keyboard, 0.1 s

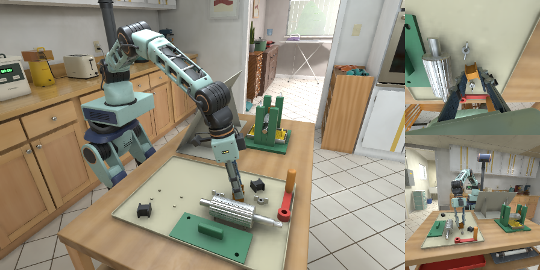R 90 442 542, 25 97 -2, 8 0 100, 32. Base. Camera 487, -1 44 90, 100 3 0

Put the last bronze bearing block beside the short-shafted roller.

> r9 x9
